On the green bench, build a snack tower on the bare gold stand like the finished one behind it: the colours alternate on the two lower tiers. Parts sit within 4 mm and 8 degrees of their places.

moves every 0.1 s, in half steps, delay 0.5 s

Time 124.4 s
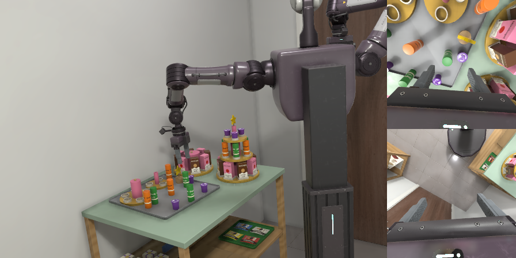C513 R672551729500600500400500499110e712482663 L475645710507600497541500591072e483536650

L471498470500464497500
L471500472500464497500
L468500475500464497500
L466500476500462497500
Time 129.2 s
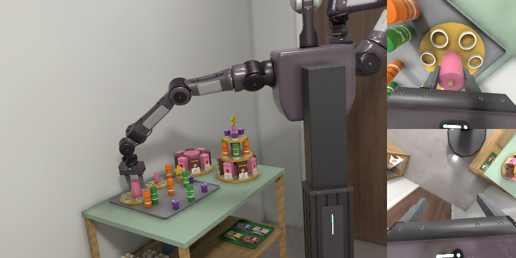C513 R673551729500600500400500499110e712482663 L419664687505598521402500521047e483552656

L502458499
L502454496
L505464496
L503478497
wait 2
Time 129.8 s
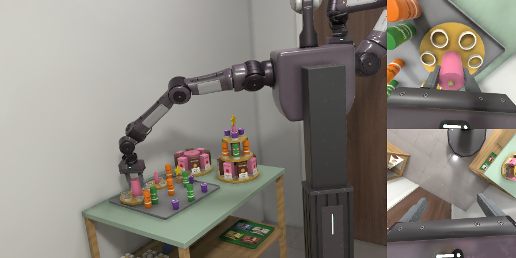C513 R672551729500600500400500499110e712482663 L419660687504598521402500521047e483549654

hold
L512482511498502501500
L524462524498504501500
L537442539500506500500
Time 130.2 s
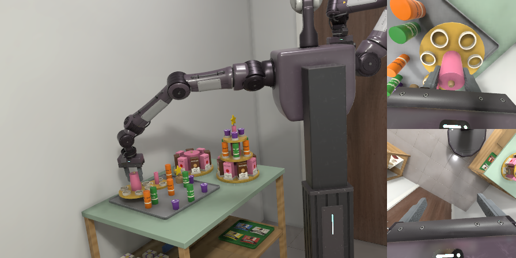C513 R673551729500600500400500499110e712482663 L419655687505598521402500521047e483546652

L547432552502508499500
L557438562502512499500
L562452571500512500500
L564470577500512500500
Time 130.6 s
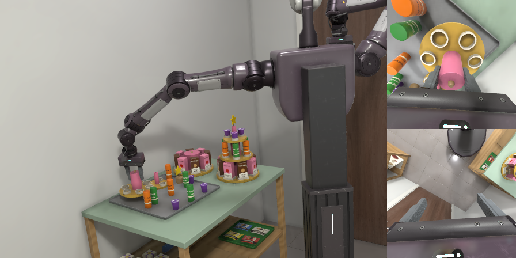C513 R672550729500600500400500499110e712482663 L420653689504598520403500522047e482545652

L567482580500514500500
L569488583502514499500
L570488580502512499500
L570488580500512500500
